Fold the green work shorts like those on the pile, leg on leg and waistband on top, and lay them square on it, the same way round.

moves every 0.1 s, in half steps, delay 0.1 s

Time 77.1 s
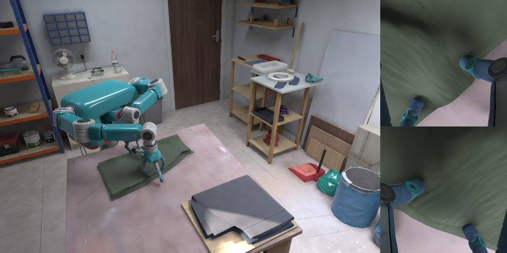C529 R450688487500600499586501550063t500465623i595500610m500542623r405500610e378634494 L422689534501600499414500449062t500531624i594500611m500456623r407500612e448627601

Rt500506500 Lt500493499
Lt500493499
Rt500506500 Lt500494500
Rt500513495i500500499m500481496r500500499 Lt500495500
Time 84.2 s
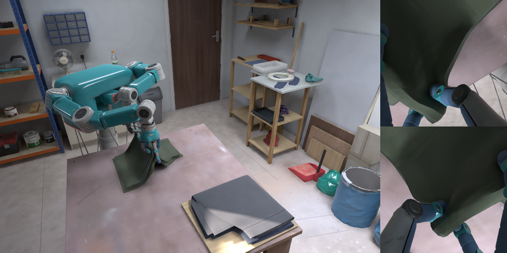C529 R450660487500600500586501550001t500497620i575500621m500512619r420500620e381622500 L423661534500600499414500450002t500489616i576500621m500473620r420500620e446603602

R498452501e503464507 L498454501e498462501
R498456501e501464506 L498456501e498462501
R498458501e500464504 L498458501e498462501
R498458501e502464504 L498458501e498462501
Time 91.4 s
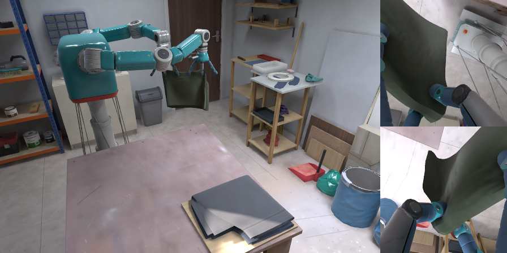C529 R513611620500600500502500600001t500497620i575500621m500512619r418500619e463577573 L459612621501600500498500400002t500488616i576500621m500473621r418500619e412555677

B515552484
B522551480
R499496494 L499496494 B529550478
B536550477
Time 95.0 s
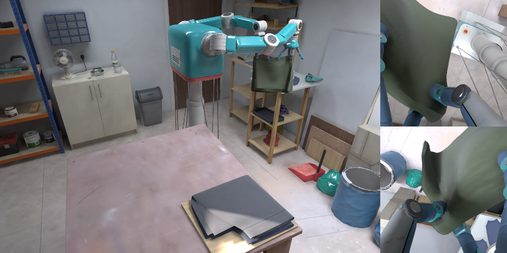C529 R666612677500600499509501600001t500497620i575500621m500511619r417500619e611577633 L611613682500600500491500400002t500488616i576500621m500473621r417500619e568555740

L496496495 B524516429
R502498499 L502498499 B527514423
B530512416
R501498497 B533509410
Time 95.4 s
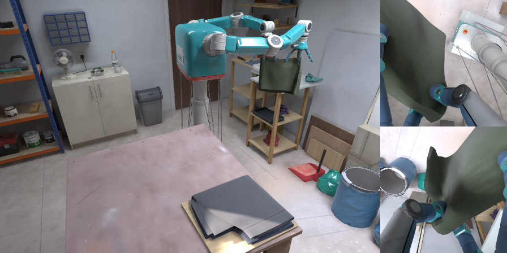C529 R674612662500600500521500598001t500497620i575500621m500511619r417500619e614578625 L620613673501600500480500402002t500488616i576500621m500473621r417500619e581555737

B536505408
R499496498 L499496498 B538502405
R501498497 L501498497500502500500 B541498404
B543495407
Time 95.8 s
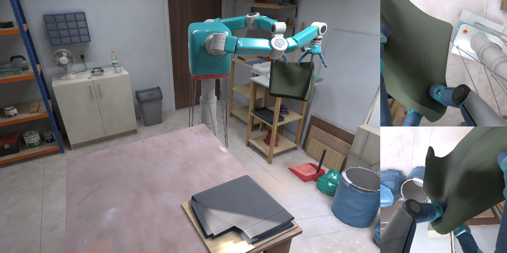C529 R682612631500600500542500591001t500497620i575500621m500511619r417500619e616578610 L632613654500600499459500409002t500489616i576500621m500473621r417500619e607555725

B546491414
B548488423
B550485432
R503498501 B551483439
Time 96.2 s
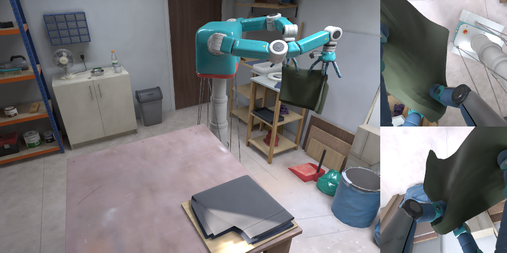C529 R680612589500600500567500574001t500497620i575500621m500511619r417500619e611578587 L640613625500600499433500426002t500488616i576500621m500473621r417500619e636555701

B551481438
B552478439
B552476439
B551474439
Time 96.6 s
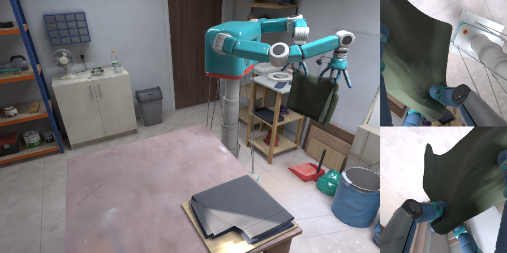C529 R674612549500600500585500553001t500497620i575500621m500511619r417500619e606578564 L645613595500600499415500447002t500489616i576500621m500473621r417500619e665555664

B550471439
L498496501 B549469442
B548466445
B546464447
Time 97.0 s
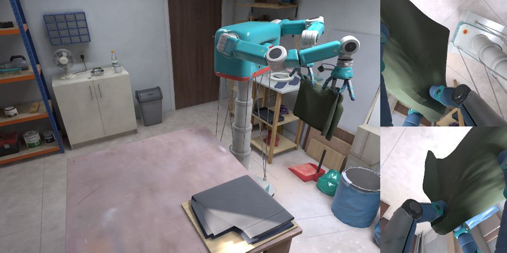C529 R662612520500600500594500534001t500497620i575500621m500511619r417500619e600578552 L644613571500600499406500466002t500489616i576500621m500473621r417500619e676555639

B543462450
R498496501 B541460454
B539458459
B535456462
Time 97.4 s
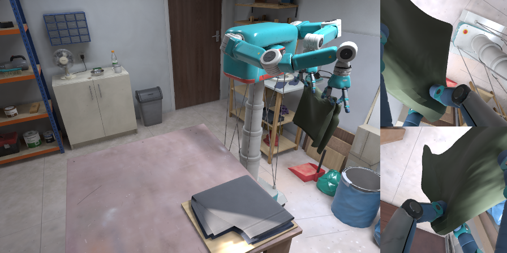C529 R645612493500600500599500513000t500497620i575500621m500511619r417500619e591578538 L638613548500600499401500487002t500489616i576500621m500473621r417500619e684555607

L500498500500498500500 B532454466
Lm500537475 B529452472
B525450478
B521449483
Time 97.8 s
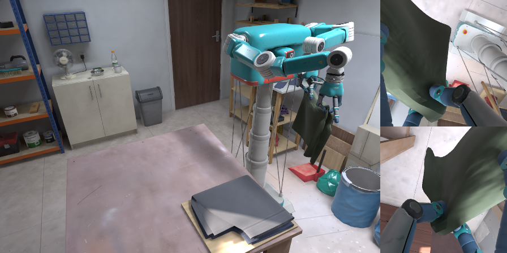C529 R628612475500600500600500497000t500497620i575500621m500511619r417500619e582578528 L630613530500600500400500502002t500488616i576500621m500473621r417500619e685555580

B518447489
B516446495
R500494504 L500494504 B513445501
B510444507
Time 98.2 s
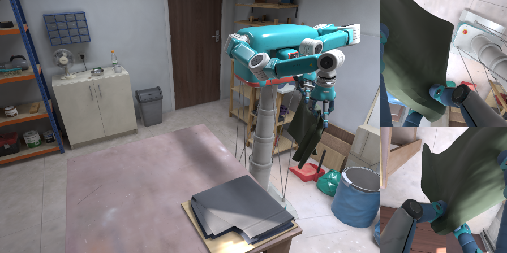C529 R617612468500600500599500487000t500497620i575500621m500511619r417500619e575578524 L624613522500600500401500512002t500488616i576500621m500473621r417500619e684555565

B508443514
R501494506
hold
hold
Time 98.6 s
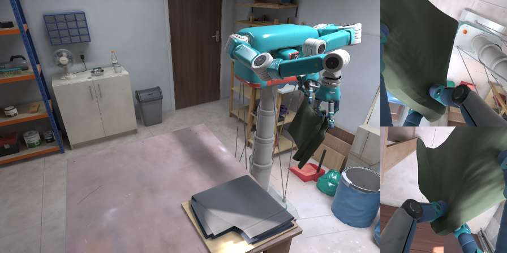C529 R625612467500600500600500492000t500497620i575500621m500511619r417500619e578578521 L629613521500600500400500507002t500488616i576500621m500473621r417500619e685555565

R494498501
R489498500500500500500
hold
R506494504
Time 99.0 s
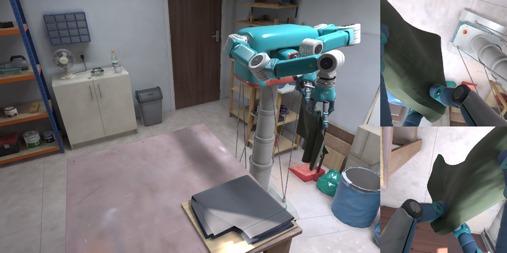C529 R617612467500600500599500488000t500497620i575500621m500511619r417500619e575578523 L624613521500600500401500511002t500488616i576500621m500473621r417500619e684555563

hold
R499496503
hold
B500500498
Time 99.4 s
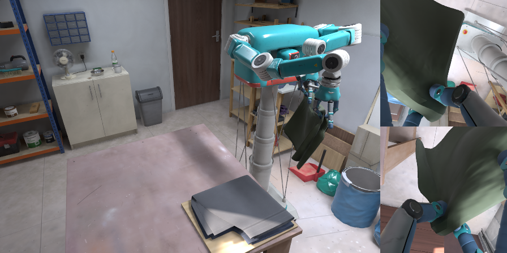C529 R621612467499600500599501490000t500497620i575500621m500511619r417500619e578577522 L627613521500600500400500509002t500488616i576500621m500473621r417500619e685555565

hold
R486496502 L493496508
R509496505 L504496500500498500500
R518500496500498500500 L514500496
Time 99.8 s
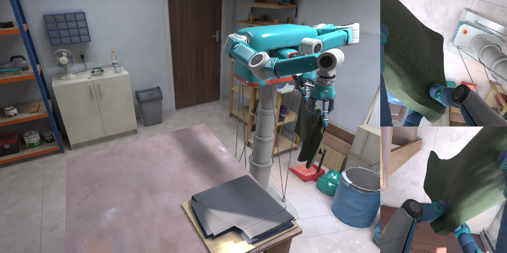C529 R618612468500600500599500489000t500497620i575500621m500511619r417500619e576577523 L625612522500600499401500511002t500488616i576500621m500473621r417500619e684555564

R512496501
R493492508 L494494507
R484494507500502500500 L488494508
R489498500 L492496501
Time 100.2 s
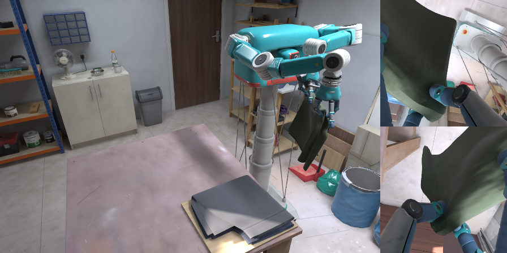C529 R622612467500600499600500491000t500497620i575500621m500511619r417500619e578577522 L627613522499600500400499509002t500488616i576500621m500473621r417500619e686555564

L499498498500502500500
hold
L498496505
hold
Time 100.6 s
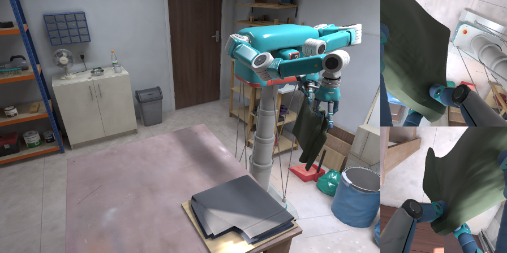C529 R621612467499600500600501490000t500497620i575500621m500511619r417500619e578577522 L627613521499600500400499510002t500488616i576500621m500473621r417500619e685556564

hold
R501496502
hold
hold
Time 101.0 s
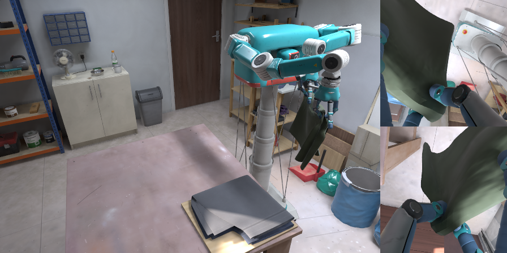C529 R621612467499600500600501490000t500497620i575500621m500511619r417500619e578577522 L627613521499600500400500510002t500488616i576500621m500473621r417500619e685556564

hold
hold
hold
hold
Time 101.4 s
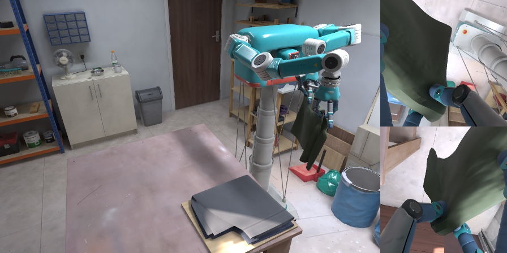C529 R621612467499600500600501490000t500497620i575500621m500511619r417500619e578577522 L627613521499600500400500510002t500488616i576500621m500473621r417500619e685556564

hold
hold
hold
R499496503
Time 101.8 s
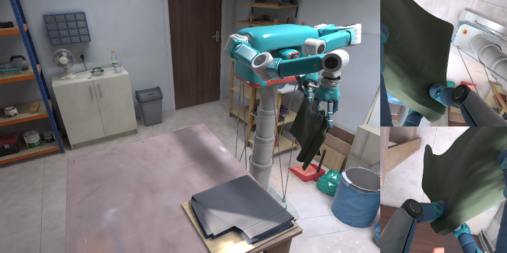C529 R621612467499600500600501490000t500497620i575500621m500511619r417500619e578577522 L627613521499600500400500510002t500488616i576500621m500473621r417500619e685556564

hold
hold
B503500500
B512500500
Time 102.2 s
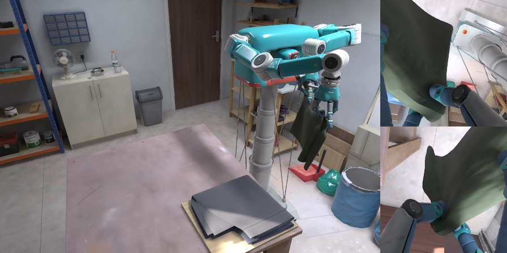C529 R621612467499600500600501490000t500497620i575500621m500511619r417500619e577577522 L627613521500600500400500510002t500488616i576500621m500473621r417500619e685556564

B523500500
B533500503
B543500506
B551501506
